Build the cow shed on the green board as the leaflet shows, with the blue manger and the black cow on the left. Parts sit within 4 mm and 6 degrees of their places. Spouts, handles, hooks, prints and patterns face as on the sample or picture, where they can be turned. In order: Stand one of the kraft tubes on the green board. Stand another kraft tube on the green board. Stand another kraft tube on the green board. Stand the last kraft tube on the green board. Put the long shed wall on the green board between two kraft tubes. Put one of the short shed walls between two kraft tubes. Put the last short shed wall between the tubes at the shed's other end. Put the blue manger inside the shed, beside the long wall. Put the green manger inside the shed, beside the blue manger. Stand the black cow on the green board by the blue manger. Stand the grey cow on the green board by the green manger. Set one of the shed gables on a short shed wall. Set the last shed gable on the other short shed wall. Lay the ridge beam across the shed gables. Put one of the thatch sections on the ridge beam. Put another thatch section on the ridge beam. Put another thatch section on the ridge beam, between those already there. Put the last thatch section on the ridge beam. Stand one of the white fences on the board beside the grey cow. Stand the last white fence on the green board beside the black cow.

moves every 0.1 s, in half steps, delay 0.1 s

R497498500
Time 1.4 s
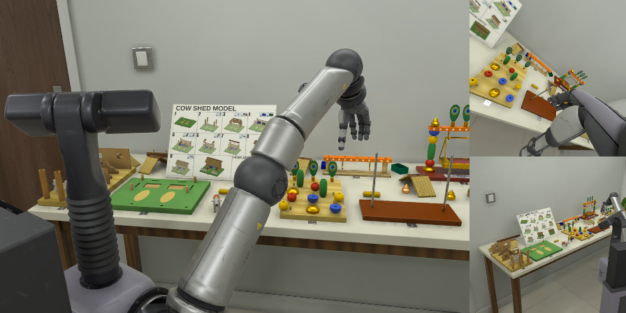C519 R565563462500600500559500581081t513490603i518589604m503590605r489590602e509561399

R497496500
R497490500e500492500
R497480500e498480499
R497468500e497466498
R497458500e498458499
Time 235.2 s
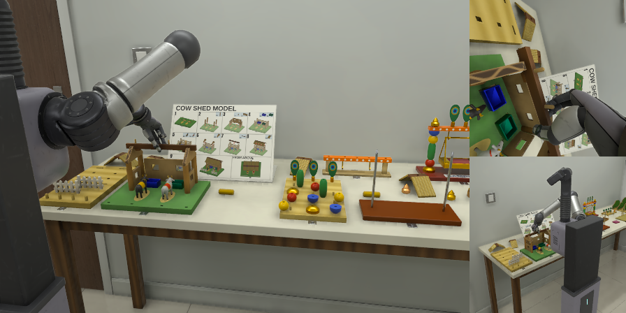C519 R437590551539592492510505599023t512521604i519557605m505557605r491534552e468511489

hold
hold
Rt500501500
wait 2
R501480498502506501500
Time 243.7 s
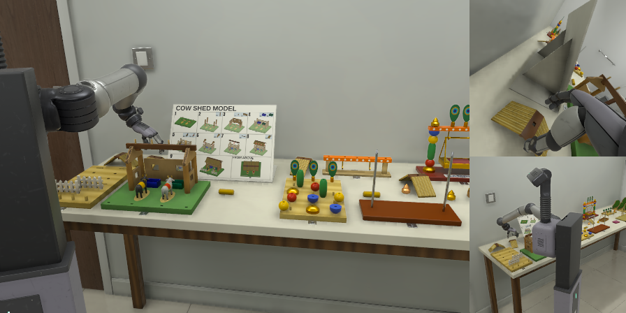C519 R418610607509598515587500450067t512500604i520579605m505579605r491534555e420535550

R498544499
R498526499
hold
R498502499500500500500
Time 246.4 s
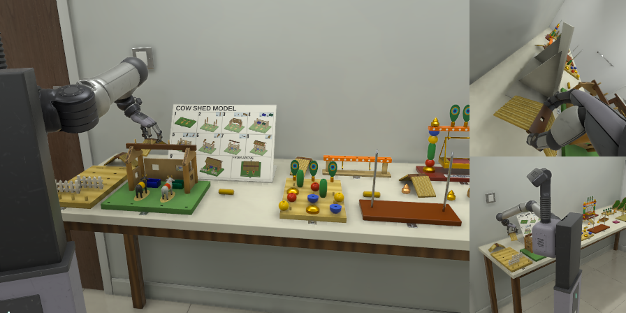C519 R418593608509598515587500450052t513507604i520571605m505571605r491535549e423526548

R498368483500498500500e499412469
R495374464500494500500e502398456
R496394434500488500500e512390439
R494422404498484499500e526392421
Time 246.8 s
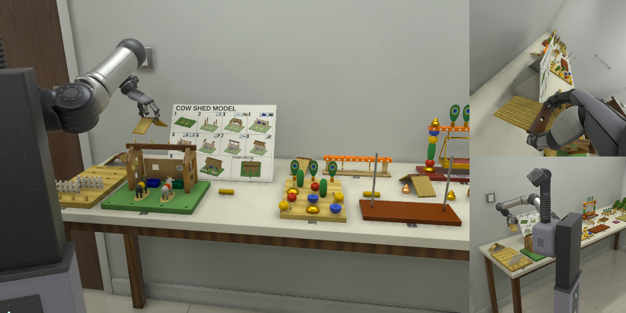C519 R418572603508598516588500453052t513507604i520571605m505571605r491535549e423510541

R495452382498480499500e542410414
R495476369498480499500e558436413
R495492364500478500500e566458415
R492498364500478500500e570474417
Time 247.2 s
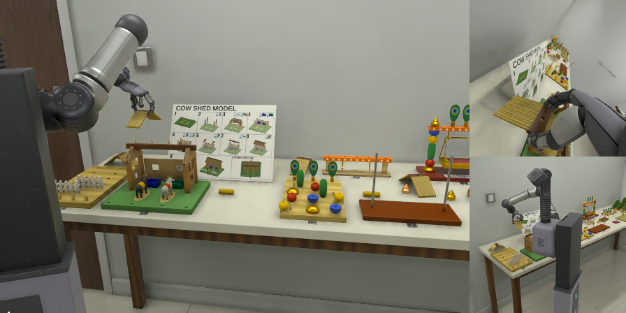C519 R417566583507598517593500464052t513507604i520571605m505571605r491535549e432497527

R492504364499476502500e566486422
R491510366497476500500e562496427
R493530383498480499500e551506448
R492556413498486499500e526508480
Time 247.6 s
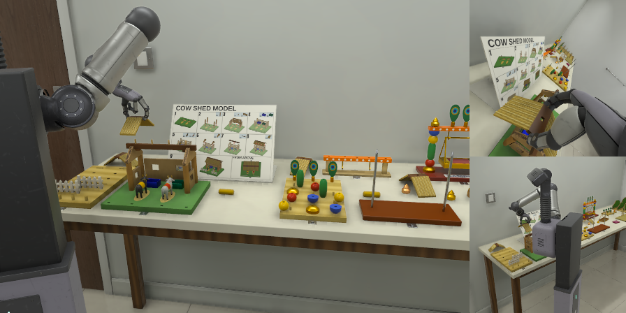C519 R416568561504598517597500477052t513507604i520571605m505571605r491535549e442496514

R495570448500490500500e481484498
R494568475e438454505
R497548490e424446504
Re445464503
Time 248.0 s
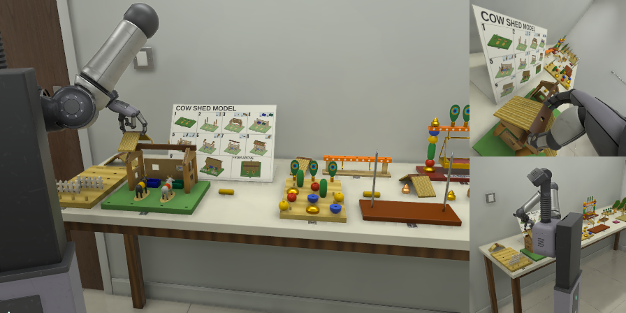C519 R415579554504598517598500481052t513507604i520571605m505571605r491535549e436491514

hold
hold
hold
hold
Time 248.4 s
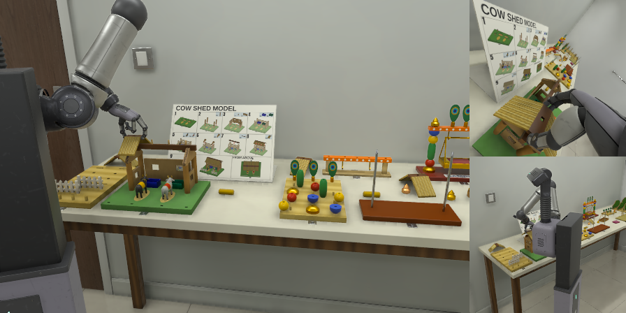C519 R416580554503598517598500481052t513507604i520571605m505571605r491535549e433489514

hold
hold
hold
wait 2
R498504499500502500500e465480496
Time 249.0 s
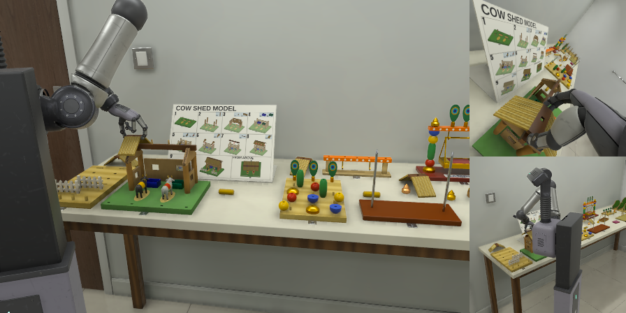C519 R416580554503598517598500481052t513507604i520571605m505571605r491535549e433489514

R503508500503504500500e436466491
R502508501506506499500e436466491
Re458480492
R500504500e474490498
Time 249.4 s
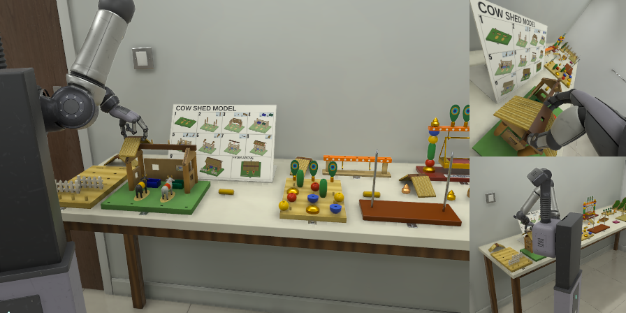C519 R416581554504598519598500478052t513507604i520571605m505571605r491535549e424484513

R500506500e479492501
R500508500t502507500i499496500m500497500e476492504
R498508499e476492504
R498506499e480494502
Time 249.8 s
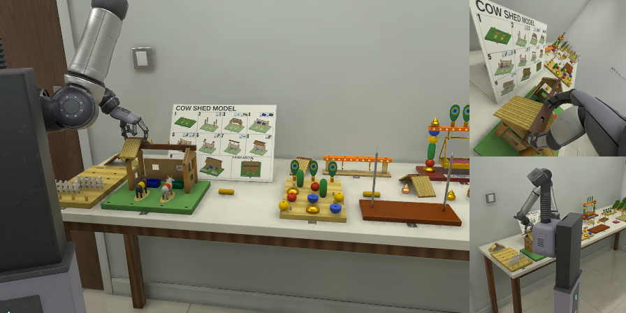C519 R416583555504598519598500478052t514507605i520571605m505571605r491535549e420483513

hold
hold
hold
Rt499507500
hold
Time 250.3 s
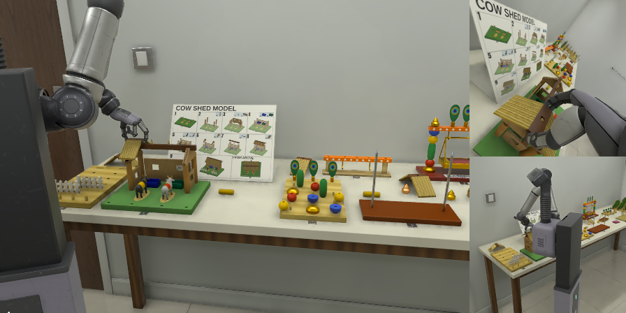C519 R416583554504598519598500478052t514507605i520571605m505571605r491535549e418482514

R498500499500498500500
R497502498
R497504498497496500500
R497506498497494500500
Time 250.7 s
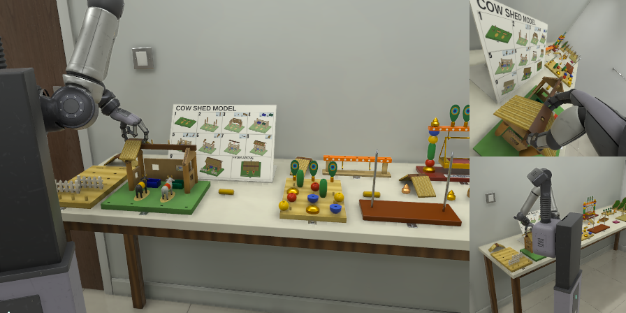C519 R416584554504598519598500479052t513507605i520571605m505571605r491535549e418482514

hold
hold
hold
R499502502
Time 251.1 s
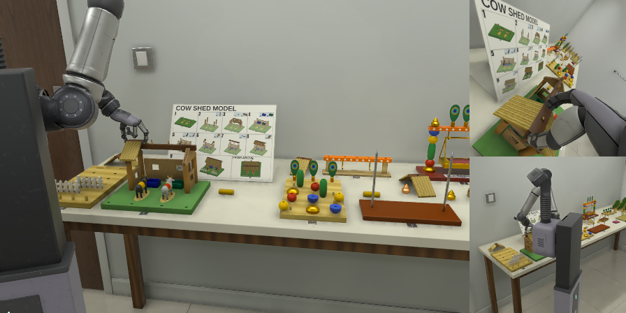C519 R416584554503598518598500481052t513507605i520571605m505571605r491535549e418483514

hold
hold
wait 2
R497500500500502500500
R499500502
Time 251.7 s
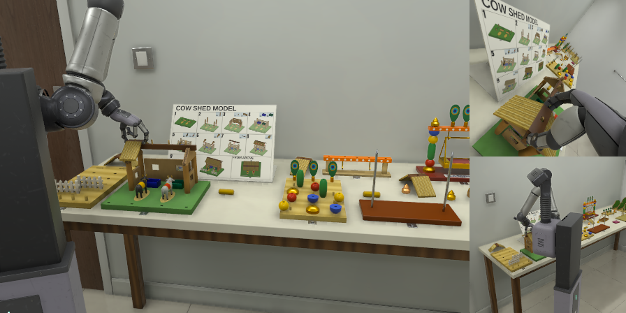C519 R416584554503598518598500481052t513507605i520571605m505571605r491535549e418483514

hold
R500500500499502502500t500506500i500497500m500498500
Rt500502500i500499500m500499500
Rt500499500i500501500m500501500
